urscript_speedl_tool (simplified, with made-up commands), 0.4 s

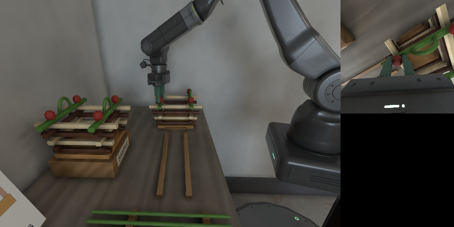R -50 252 741, 0 100 0, 49 0 87, 25. Base. Camera 397, -1 40 92, 100 1 0

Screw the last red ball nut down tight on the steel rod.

speedl(in_tool([0.000, 0.000, 0.000, -0.01, -0.02, 2.08]), a=5)
rq_move(223)
set_base([0.000, 0.000, 0.000])
